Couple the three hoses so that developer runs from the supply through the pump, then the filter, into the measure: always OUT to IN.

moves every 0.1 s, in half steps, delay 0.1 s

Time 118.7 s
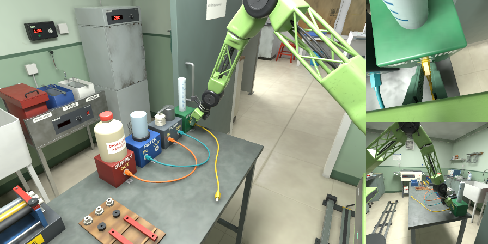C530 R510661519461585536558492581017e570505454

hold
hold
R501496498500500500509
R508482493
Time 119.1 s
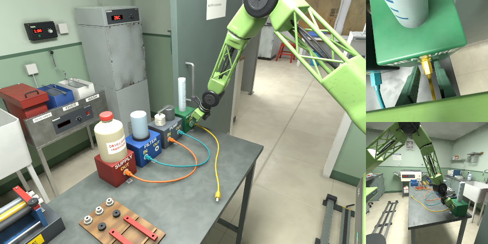C530 R511661518461585536558492581033e570505454

R513464487500496500500
R515456478500490500500
R516460470498484499500
R513464464497478500500
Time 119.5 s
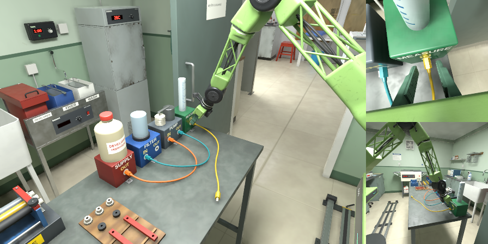C530 R513656516460585535556492583042e573500451

R511476450499472502500
R509492433497466500500
R507502427498462499500
R507504427498462499500
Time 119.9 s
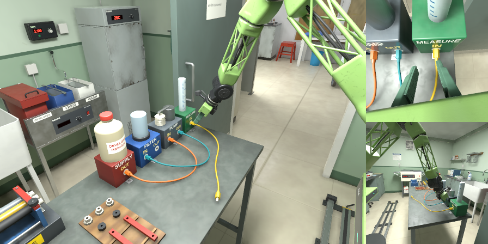C530 R516649505454585525537493593042e578493447

R507504424497462500500
R507504424497462500500
R508504425497462500500
R508504425497462500500
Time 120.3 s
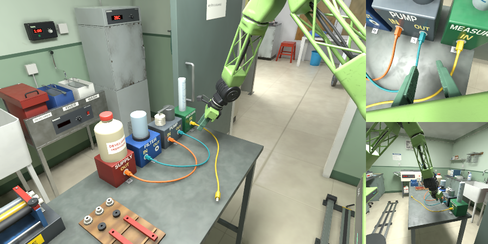C530 R517650489449586510509494599042e579490445

R509504423497462500500
R509504423497462500500
R510504426497462500500
R511502427498462499500
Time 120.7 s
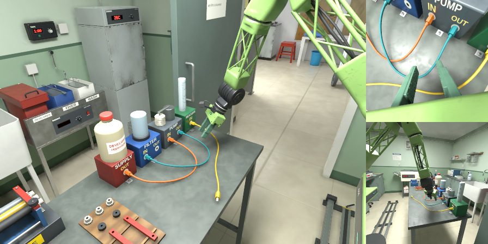C530 R519651474448585496484495599042e579489443

R513502426498462499500
R511502425498462499500
R513504426498462499500
R513502426497462500500
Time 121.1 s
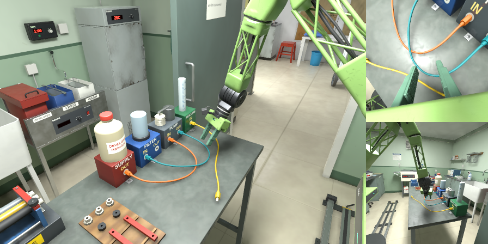C530 R522651456453586479453496588042e577488440

R514502427497462500500
R513504426498462499500
R513504426498462499500
R514502427498462499500
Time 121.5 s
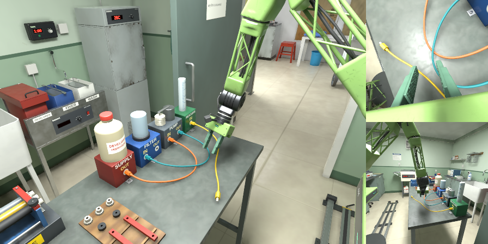C530 R525652439461585466430497572042e573487436

R516502428498462496500
R516502428498462496500
R514504430498462499500
R516504431498462499500
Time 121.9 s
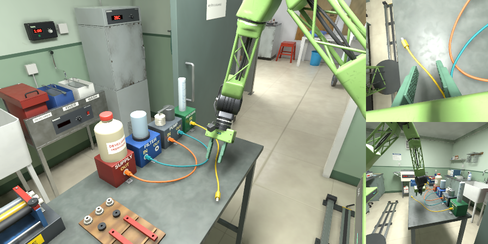C530 R528652424474586456413499549042e568487430

R516502431498464499500
R515502436498466499500
R513502451498474499500
R508502468498482499500
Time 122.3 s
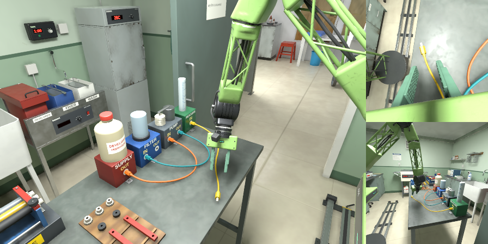C530 R532653409487586450403499523042e562487423

R502500484
R499500494500498500500
hold
hold
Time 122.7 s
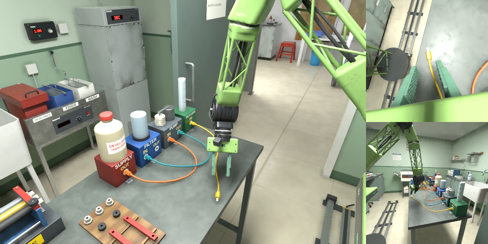C530 R533653404492585449401500515042e560487420

R498512493500502500494
R495526483500504500500
R491544475500508500500
R489554471500510500493
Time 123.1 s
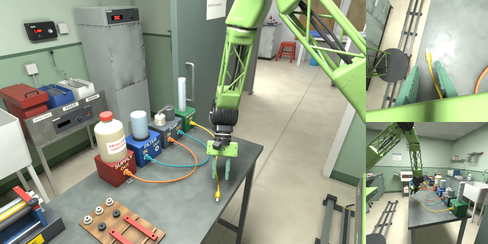C530 R532657402491585449402500517036e557489421

R489554471500510500500
R491546473500508500500
R496532479
R497522488
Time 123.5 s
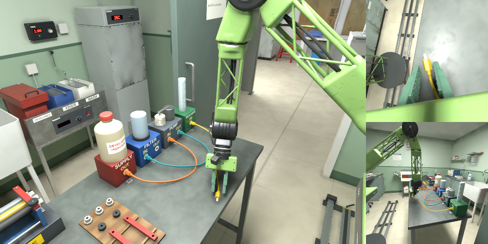C530 R530668396488585449403500524029e548498421

R498512493
hold
hold
R500498500500500500471
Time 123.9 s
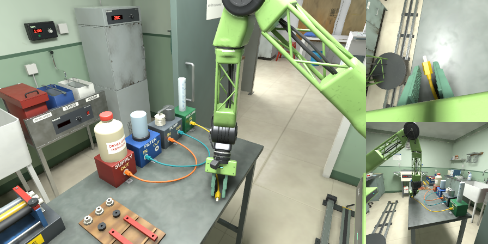C530 R529670395488585449403500524029e545501422

hold
R500500500
hold
hold
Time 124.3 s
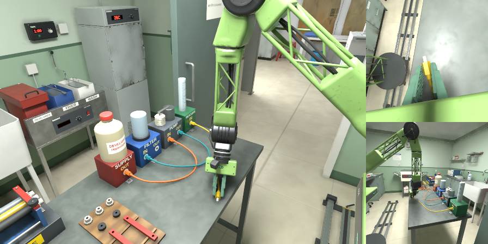C530 R529670395488585449403500524017e545501421

hold
hold
hold
R495480503500508500500
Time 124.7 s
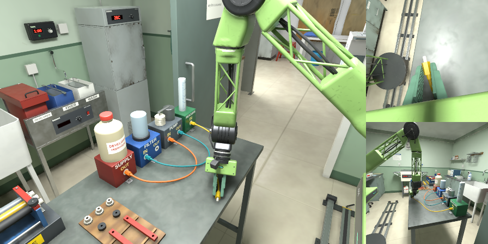C530 R529670395488585449403500524017e545501421

R487458510500516500500
R482440516500524500500
R475438521500530500500
R471450528500534500500
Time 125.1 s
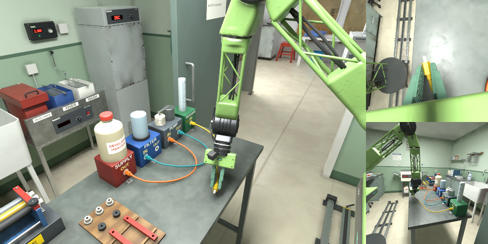C530 R526661397481585452407500537017e551494419

R466468534500536500500
R463488537500538500500
R463496537500538500500
R462500539500538500500
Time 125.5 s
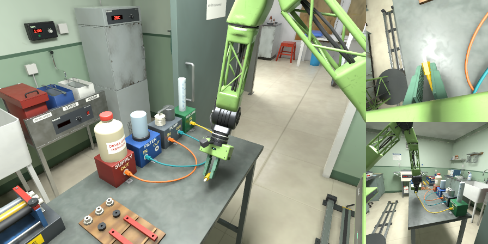C530 R519655404469585459421501561017e557487417

R461500540500538500500
R461500540500538500500
R463500540500538500500
R463500540502538501500
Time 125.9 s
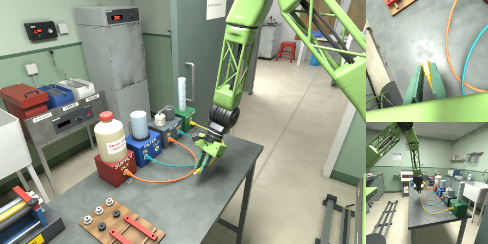C530 R510655413459585468441501581017e557488418

R463498540502538501500
R463500540500536500500
R463500540500536500500
R465498541500538500500
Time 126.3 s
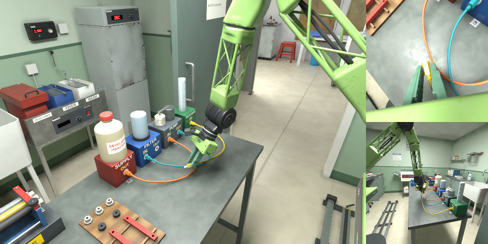C530 R502655422451585481466502594017e556488418

R467500542500538500500
R465500541500538500500
R465500541500538500500
R466500540502538501500
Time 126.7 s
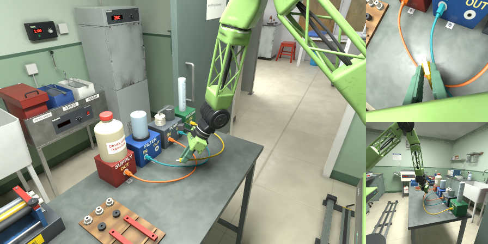C530 R495655431448585495494502600017e554489417

R467500542502538501500
R468500541500538500500
R469498542500538500500
R468500541500538500500
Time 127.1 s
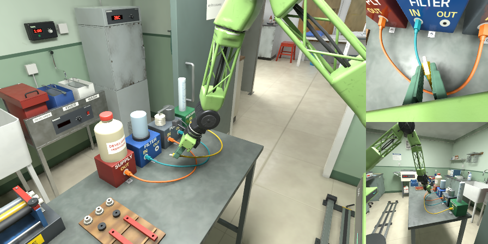C530 R488655440449585510523502597017e551491414

R469502539501538498500
R467510538501536498500
R469520536500532500500
R475526529502524501500
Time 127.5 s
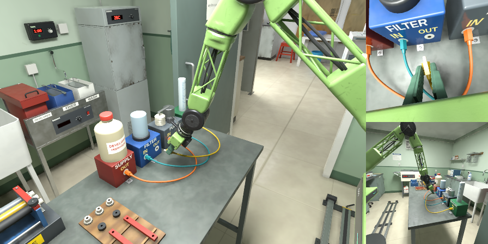C530 R480656448454586523548502587017e547494412

R480526520502518501500
R487516510
R493508505
R499500502
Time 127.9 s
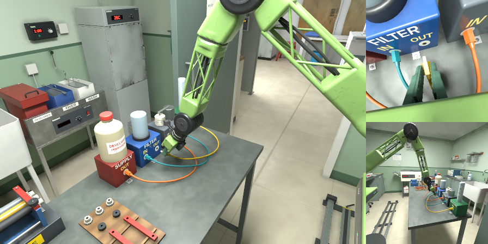C530 R477661452456585529557502582017e541499413

hold
R499500502
hold
hold
hold
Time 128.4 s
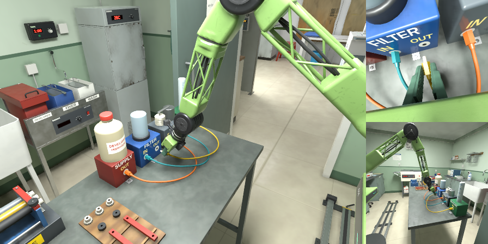C530 R476661452456585529557502582017e541500413

R495500509
R491500518
R488500519
R486500514
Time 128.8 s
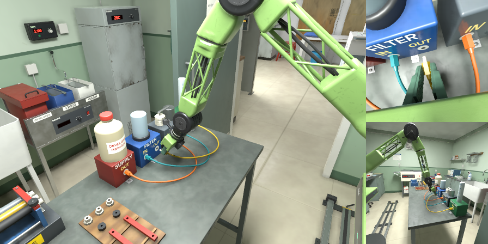C530 R475661455456585529557502582017e541500414

R486500512
R487500510
R487498510
R484500510
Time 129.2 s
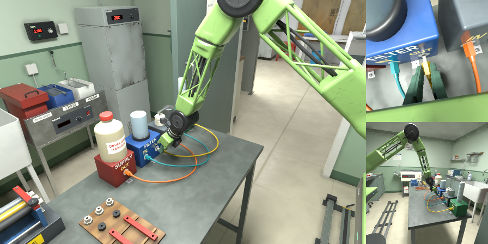C530 R472661457456585529557502582017e541501415

R484502510
R483500512
R478500515
R478500515
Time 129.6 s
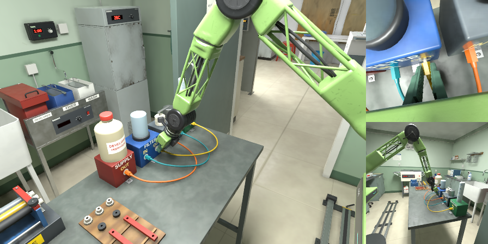C530 R470661459457586528557502582017e540502416

R474500517
R472500519
hold
hold
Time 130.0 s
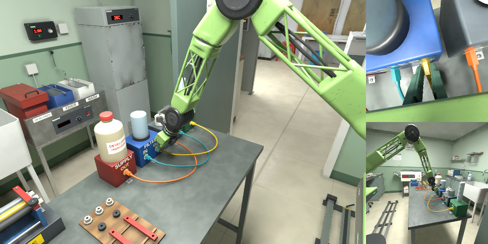C530 R469661460458587527557502582017e540503416

R487500510
R495500503
R500500500
R501500498
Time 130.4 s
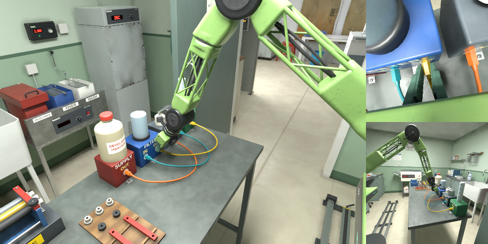C530 R469661460457586528557502582017e540503416

R504500498
hold
hold
R504500498498502499516
